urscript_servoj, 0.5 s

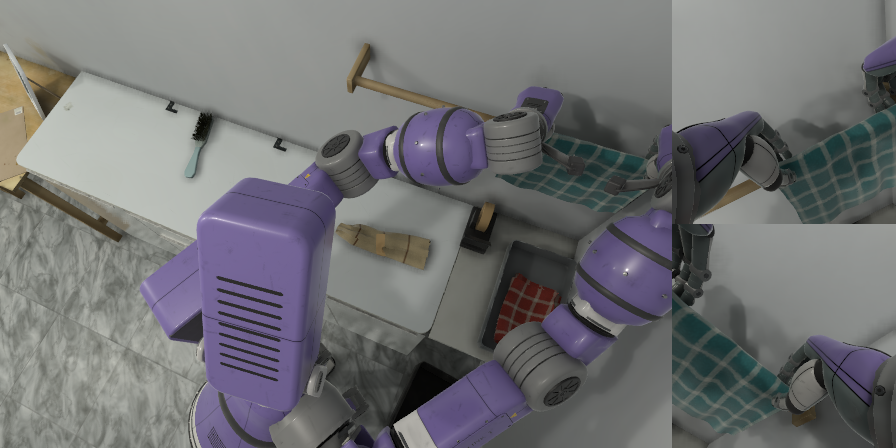R joints 114 9 -31 40 42 -76 -15, 730 -131 1300, 29 -4 -96, 85 46 24, 18, tips 15 30 125, 22 63 127, 4 63 127, -12 56 122. L joints 112 7 -53 72 27 -104 69, 644 31 1300, 31 -7 -95, -86 -46 -24, 16, tips 15 -30 125, 22 -61 126, 3 -62 127, -13 -61 122. Torso joints 484. Base. Camera 150 -109 1965, 16 33 -93, 78 -62 -8
servoj([1.9811, 0.1639, -0.5361, 0.7044, 0.7322, -1.3306, -0.2593]) # right
rq_move(208) # right
set_thumb([0.015, 0.030, 0.125]) # right
set_index([0.022, 0.063, 0.127]) # right
set_middle([0.004, 0.063, 0.127]) # right
set_ring([-0.012, 0.056, 0.122]) # right
servoj([1.9613, 0.1137, -0.9218, 1.2492, 0.4689, -1.8192, 1.2019]) # left
rq_move(212) # left
set_thumb([0.015, -0.030, 0.125]) # left
set_index([0.022, -0.061, 0.126]) # left
set_middle([0.003, -0.062, 0.127]) # left
set_ring([-0.013, -0.061, 0.122]) # left
set_torso([0.484])
set_base([0.000, 0.000, 0.0000])

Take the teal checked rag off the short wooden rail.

servoj([1.9877, 0.1631, -0.5352, 0.6958, 0.7327, -1.3343, -0.2609]) # right
rq_move(255) # right
set_thumb([0.016, 0.042, 0.122]) # right
set_index([0.021, 0.054, 0.124]) # right
set_middle([0.004, 0.057, 0.124]) # right
set_ring([-0.012, 0.055, 0.122]) # right
servoj([2.0090, 0.1386, -1.0021, 1.2433, 0.5553, -1.7949, 1.2512]) # left
rq_move(255) # left
set_thumb([0.017, -0.047, 0.120]) # left
set_index([0.021, -0.050, 0.123]) # left
set_middle([0.004, -0.054, 0.124]) # left
set_ring([-0.012, -0.059, 0.121]) # left
set_base([0.000, 0.000, 0.0002])
